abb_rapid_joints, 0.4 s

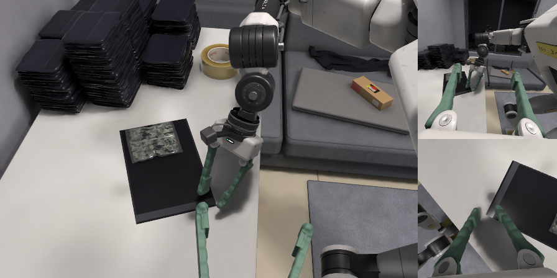R joints 119 50 -84 138 -68 -23 -67, 505 -159 39, 26 39 -88, 84 -55 1, 38. L joints 69 39 -10 138 -59 22 -108, 437 63 291, -7 -99 -7, -100 8 -6, 124. Torso joints 164. Camera 470 351 762, 7 -68 -73, -99 -11 1
T_ROB_R: MoveAbsJ [118.5,49.8,-84.0,137.5,-67.5,-23.0,-67.0], vmax, fine, tool0;
T_ROB_R: g_MoveTo 38.1;
T_ROB_L: MoveAbsJ [68.8,39.4,-10.2,138.0,-58.7,21.9,-108.4], vmax, fine, tool0;
T_ROB_L: g_MoveTo 124.0;
Set_torso [164.0];

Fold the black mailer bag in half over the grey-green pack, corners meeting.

T_ROB_R: MoveAbsJ [115.1,50.2,-84.5,135.5,-65.2,-25.4,-71.3], vmax, fine, tool0;
T_ROB_R: g_MoveTo 30.1;
T_ROB_L: MoveAbsJ [68.9,39.3,-10.3,138.0,-58.8,21.9,-108.4], vmax, fine, tool0;
